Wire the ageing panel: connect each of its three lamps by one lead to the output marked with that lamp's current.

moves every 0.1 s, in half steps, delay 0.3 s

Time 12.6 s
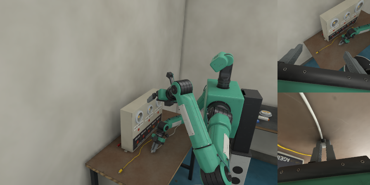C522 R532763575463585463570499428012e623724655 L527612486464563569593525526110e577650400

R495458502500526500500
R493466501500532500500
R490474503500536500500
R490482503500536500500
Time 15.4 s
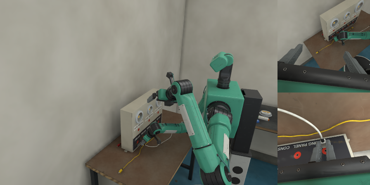C522 R511751583456586526447499415012e611729615 L527612486464563569593525526110e577650400

R489496511
R487498510
R487498510
R487498512
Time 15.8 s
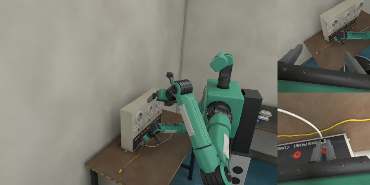C522 R510751584456586527447499415012e611729615 L527612486464563569593525526110e577650400

R481498514
R478498517
R478498517
R475498520e478490511
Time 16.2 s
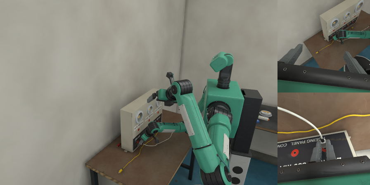C522 R507751586456586527447499415012e609728616 L527612486464563569593525526110e577650400

R475498518
hold
R490498509502500505500
R498498504
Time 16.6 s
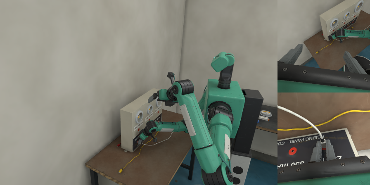C522 R504751588458587526447500415012e606727616 L528612485463563569593525526110e578650400

R501498503
R501498503
hold
hold
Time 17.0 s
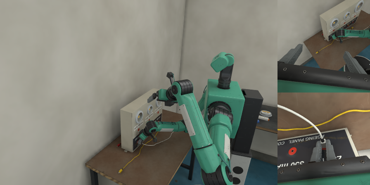C522 R504751588457587526447500415012e606727617 L527612486464563569593525526110e577650400

R504498502
R507498499
hold
hold
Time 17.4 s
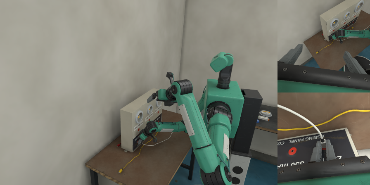C522 R504751588457586527447499415012e606727617 L527612486464563569593525526110e577650400

hold
R507498499500500500520
hold
hold
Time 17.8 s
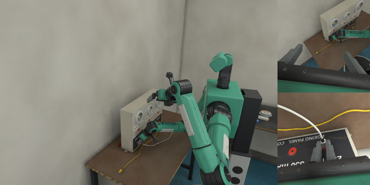C522 R504751588456586527447499415012e607727617 L527612486464563569593525526110e577650400

hold
R509492499
R521478496500502500500
R541468506502510501500
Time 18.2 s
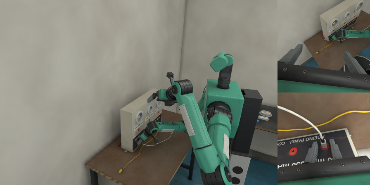C522 R505751587456585527447499415032e607728617 L527612485463563569593525526110e577650400

R563462526503522503500
R576468548505532504500
R577480566505536504500e546518519
R576492578505538504500e550516527
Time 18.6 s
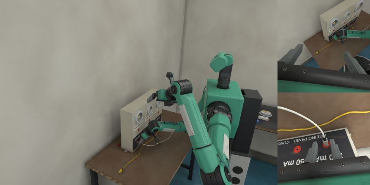C522 R508748587456586528446499416032e609729616 L527612486464563569593525526110e577650400

R577498587507538505500e555516529
R575502591507538505500e555514529
R573506590507536503500e557514523
R571508591507536503500e565516494
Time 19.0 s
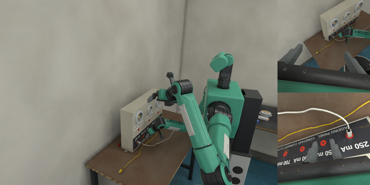C522 R525742600462583541426500433032e620733620 L527612486464563569593525526110e577650400

R570512593507536503500e572520460
R568516592507538503500e571518438
R566518592508538501500e560512427
R562522588508536501500e545504426
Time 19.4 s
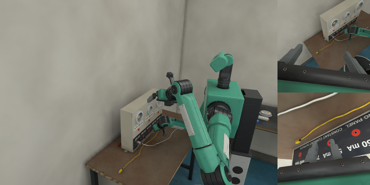C522 R540743619473580554411500455032e633736624 L527612486464563569593525526110e577650400

R554528580508534501500e529500430
R540530566507528499500e514498450
R524528547504518500500e505500478
R511520526502508501500
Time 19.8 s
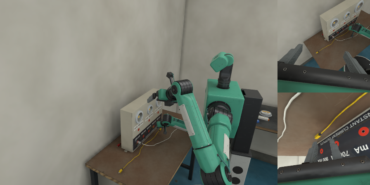C522 R554747638488577563402500481032e647739610 L527612485463563569593525526110e577650400

R506510511
hold
hold
hold
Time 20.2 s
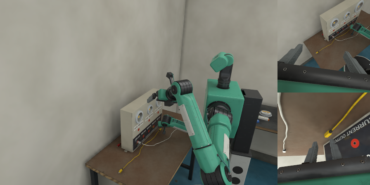C522 R559753649497575567400500496032e649739604 L527612486464563569593525526110e577650400

R488506519500504500500
R479516537500506500500
R479530537500504500500
R488540525502504501500
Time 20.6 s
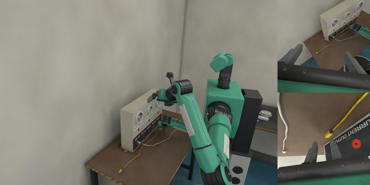C522 R559753649497574567400500496032e649739604 L527612486464563569593525526110e577650400

R495540511
R500530504
R502516501
hold
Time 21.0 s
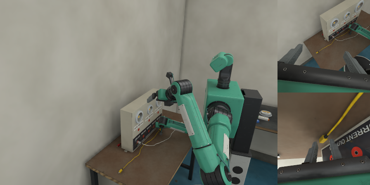C522 R555761656500574567400500500032e645739606 L527612486464563569593525526110e577650400

hold
hold
R502506501498500499491
R502500501500500500469
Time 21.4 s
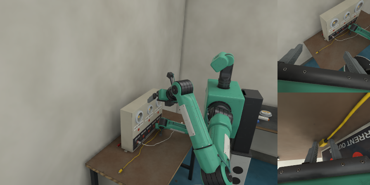C522 R555762656500573568400500500031e645738606 L527612485463563569593525526110e577650400

hold
hold
R504500502500500500500
R504496500
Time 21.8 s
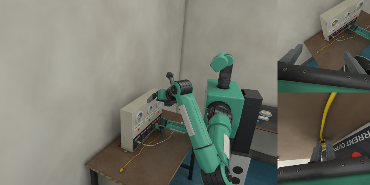C522 R554762656500573569400500500012e645739606 L527612486464563569593525526110e577650400

R506480496500498500500
R507462488500494500500e507500503
R515452469500482500500e526500504
R520454452500470500500
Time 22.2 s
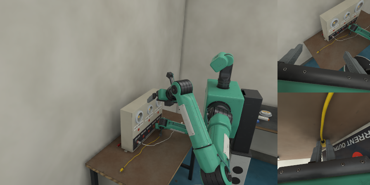C522 R555762656500573569400500500012e645739606 L527612486464563569593525526110e577650400

R520462441500464500500
R515474437500464500500
R509486437500464500500
R501492438500462500500e540498514
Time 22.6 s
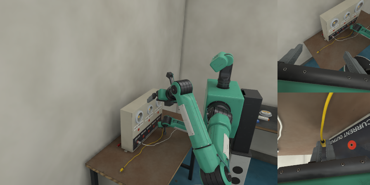C522 R557753649491573568401500487012e651739606 L527612486464563569593525526110e577650400

R493494443500462500500
R487498447500462500500
R479500450500462500500
R472502456498460499500
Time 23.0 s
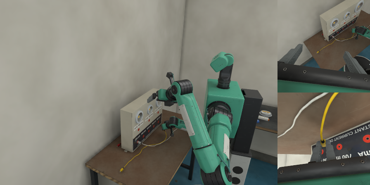C522 R559749634471573562410500457012e662738607 L527612485464563569593525526110e577650400

R462502465498462499500
R452502474498462499500e478502543
R443502487500464500500e467500549
R439502501499468502500e461498549
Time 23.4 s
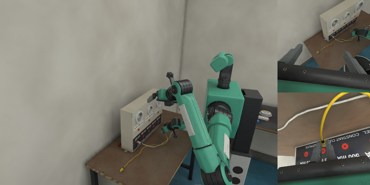C522 R554749624456573553423501436012e665738612 L527612486464563569593525526110e577650400

R448500511499478502500
R462498515500488500500
R479496509
R494498504
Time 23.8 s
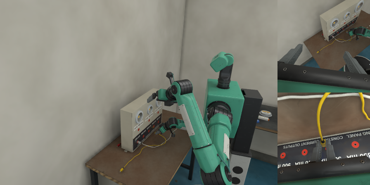C522 R542750621444573540443501418012e659738621 L527612486464563569593525526110e577650400

R502498501499500502500
R504498502
hold
hold
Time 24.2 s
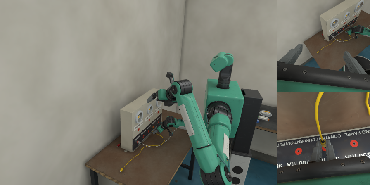C522 R537750623443573536447501415012e654738624 L527612486464563569593525526110e577650400

hold
hold
R504498502
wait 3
R496498505498500499500
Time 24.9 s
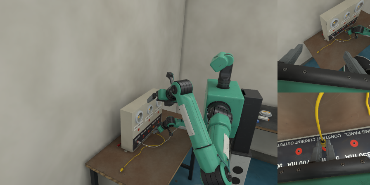C522 R537750623442573536447500415012e655738624 L527612486464563569593525526110e577650400

R490498509
R487498512498500499500
R487498512498500499500
R485498511
R484498513
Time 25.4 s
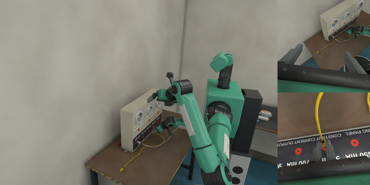C522 R536750624442574536447500415012e653738624 L527612486464563569593525526110e577650400

R481498514
R479498515
R478498517
R478498517
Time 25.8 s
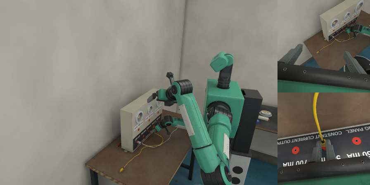C522 R532750626443574535447500415012e650738625 L527612486464563569593525526110e577650400

R481498514
R483498515
R493498508
R501498503
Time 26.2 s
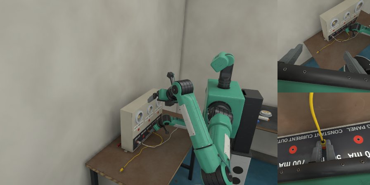C522 R529750628444575535447500415012e646738626 L528612485463563569593525526110e577650400

R504498502
hold
hold
R504496502
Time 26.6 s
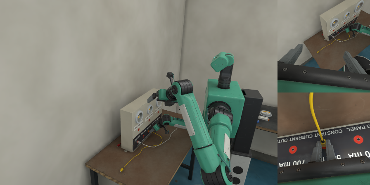C522 R529750628444575535447500415012e647738625 L527612486464563569593525526110e577650400

R504496500
hold
hold
R504496500499500502520
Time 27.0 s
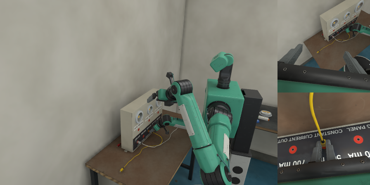C522 R529750628443574535447500415012e648738626 L527612486464563569593525526110e577650400

hold
hold
hold
R504498502
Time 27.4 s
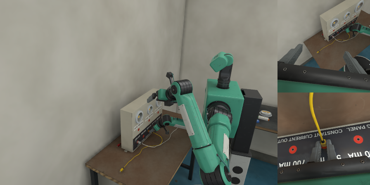C522 R530750627442574535447499415026e648738625 L527612486464563569593525526110e577650400

R516486498500502500500
R532474496500506500500e510502497
R550470503499516497500e516502487
R565472516497528497500e522504472
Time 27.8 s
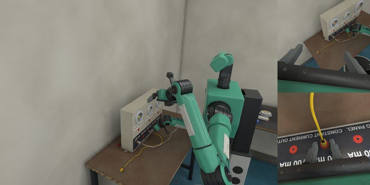C522 R530750627442574535447499415032e648738625 L527612486464563569593525526110e577650400

R571476527497534497500e526504467
R574484535497536497500e529502471
R576492542497538497500e532500474
R578496547497538497500e533500477
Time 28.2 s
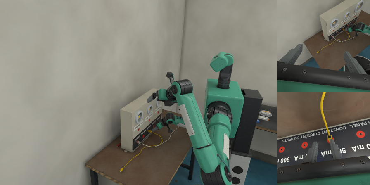C522 R539744628448575541438499422032e652738622 L527612486464563569593525526110e577650400

R577498549497538497500e532500480
R577500549499538497500e531498482
R577504551499538497500e533498483
R578506553496538498500e530498484
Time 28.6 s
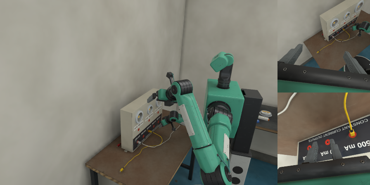C522 R553742635460577550421499439032e660738617 L527612486464563569593525526110e577650400

R577506555496538498500e528496485
R577506555496538498500e525496486
R575510554496538498500
R572510555496536498500
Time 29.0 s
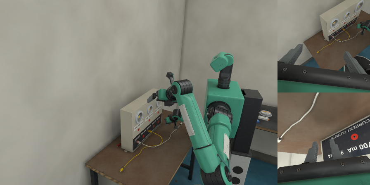C522 R571743647479579558406499466032e667738614 L527612486464563569593525526110e577650400

R573512554496536498500
R570514552496538500500
R568516551496538500500e507498492
R564518550496536500500e505498498
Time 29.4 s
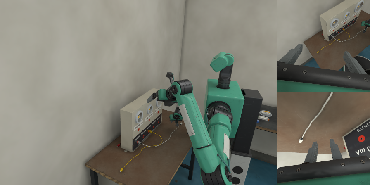C522 R587744659496581559400500493032e673737610 L527612486464563569593525526110e577650400

R558520547497534501500
R549522544497532501500
R536522534498524499500
R523520524500514500500
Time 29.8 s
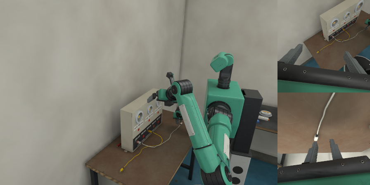C522 R601748670512583555402500521032e675737608 L527612486464563569593525526110e577650400

R512512513
R507504505
hold
hold
